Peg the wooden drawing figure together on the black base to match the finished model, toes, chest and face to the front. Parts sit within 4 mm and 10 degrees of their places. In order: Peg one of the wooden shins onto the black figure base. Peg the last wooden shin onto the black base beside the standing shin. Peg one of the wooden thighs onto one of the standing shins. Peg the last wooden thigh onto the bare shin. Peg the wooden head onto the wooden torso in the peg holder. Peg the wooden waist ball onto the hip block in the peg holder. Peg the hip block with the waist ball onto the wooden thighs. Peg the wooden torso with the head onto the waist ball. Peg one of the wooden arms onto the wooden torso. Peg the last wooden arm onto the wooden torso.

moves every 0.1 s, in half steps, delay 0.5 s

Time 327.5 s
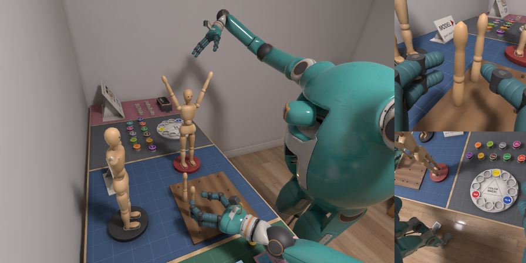C530 R511541533459567438436528572126t500425646i512574647m488574647e595542549 L506622362421509560560500580038t500530646i512475646m488475647e615601288

L492500507i500499500m500499500e491502505
L494500506t500499500e493502504
Le495502503
L498502501
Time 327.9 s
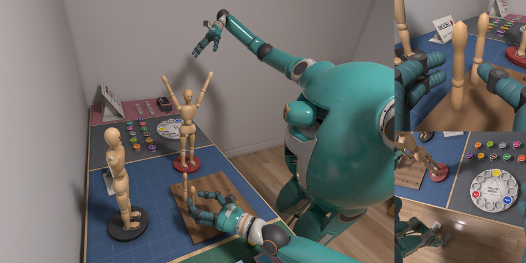C530 R511541533459567438436528572126t500425646i512574647m488574647e595542549 L504623363420509560560500580032t500526645i512477646m488477646e613602289

L497500499
hold
hold
hold
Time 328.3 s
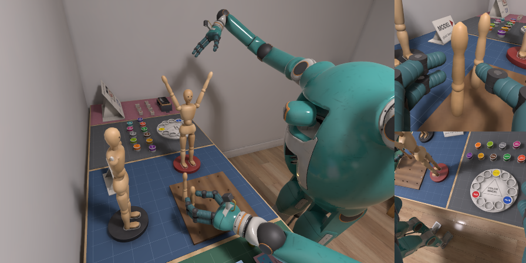C530 R511542533459567438436528572126t500425646i512574647m488574647e595542549 L503623364420509560560500580032t500525645i512476646m488477646e611602289

hold
hold
L503500501
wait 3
Lt500496500i500505500m500505500
hold
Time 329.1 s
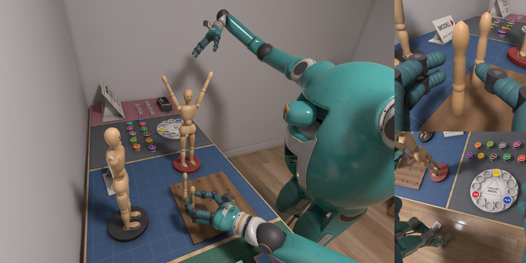C530 R511541533459567438436528572126t500425646i512574647m488574647e595542549 L502623364420509560560500580032t500525645i512476646m488476646e611602290

Lt500496500
Lt500496500i500505500m500505500
Lt500496500i500505500m500505500
Lt500496500i500505500m500505500
Lt500496500i500505500m500505500
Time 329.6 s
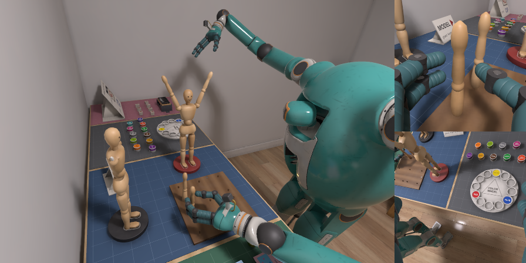C530 R511541533459567438436528572126t500425646i512574647m488574647e595542549 L503623364420509560560500580028t500523645i512478646m488478647e611602290

Lt500496500i500505500m500505500
Lt500496500i500505500m500505500
Lt500501500i500505500m500500499
Lt500499499i500501499m500502499
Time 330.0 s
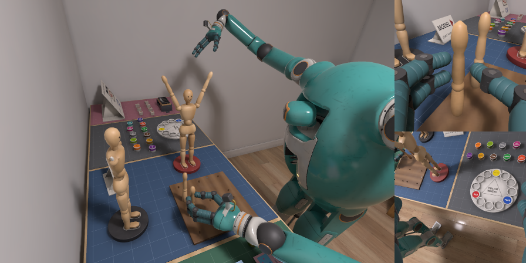C530 R511541533459567438436528572126t500425646i512574647m488574647e595542549 L503623364420509560560500580017t500518645i512484647m488484647e611602290

Lt500497499
L500494500
L500484500
L497468502
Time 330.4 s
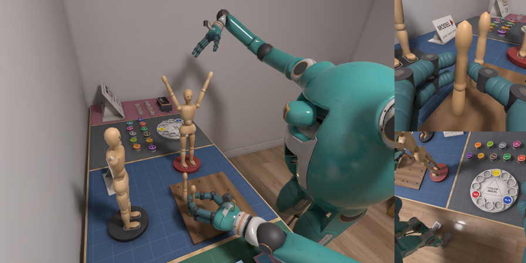C530 R511541533459567438436528572126t500425646i512574647m488574647e595542549 L503623364420509560560500580011t500516646i512488647m488487647e611602290

L490452503497502499500
L476440507494502497500
L458428511489504497500
L446420515486506496500
